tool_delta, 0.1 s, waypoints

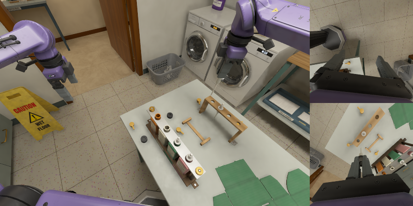R 260 338 419, 0 100 0, -13 0 -99, 11. L -343 394 389, 0 100 0, -18 0 98, 93. Base. Camera 649, 0 78 62, 100 0 0

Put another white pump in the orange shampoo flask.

R381563496500500501489 L500500500500500500501 B501500500
